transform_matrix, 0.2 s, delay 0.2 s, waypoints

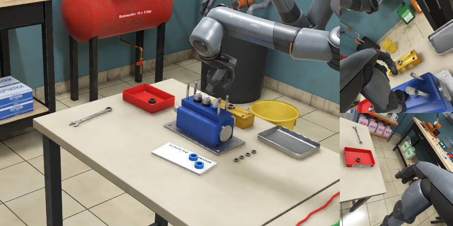R 480 -174 263, 0 0 -100, 100 0 0, 96, tips 17 -13 122, 29 106 123, 6 107 125, -18 107 121. L 506 229 150, 11 -8 -99, 53 85 -1, 19, tips 17 -21 108, 26 -70 109, 6 -44 75, -13 -41 67. Base. Camera 634 1745 787, 0 -90 -43, -100 -3 5
right matrix: 0.000 1.000 -0.001 0.480 1.000 0.000 0.000 -0.174 0.000 -0.001 -1.000 0.263; gripper: 0.096; thumb: 0.017 -0.013 0.122; index: 0.029 0.106 0.123; middle: 0.006 0.107 0.125; ring: -0.018 0.107 0.121
left matrix: -0.839 0.532 0.113 0.506 0.527 0.847 -0.077 0.229 -0.137 -0.005 -0.991 0.150; gripper: 0.019; thumb: 0.017 -0.021 0.108; index: 0.026 -0.070 0.109; middle: 0.006 -0.044 0.075; ring: -0.013 -0.041 0.067
base: 0.000 0.000 0.000

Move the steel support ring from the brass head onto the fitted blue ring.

right matrix: 0.000 1.000 -0.001 0.479 1.000 0.000 0.000 -0.175 0.000 -0.001 -1.000 0.263
left matrix: -0.839 0.533 0.111 0.468 0.527 0.846 -0.079 0.148 -0.136 -0.008 -0.991 0.140; middle: 0.006 -0.044 0.074; ring: -0.013 -0.041 0.066
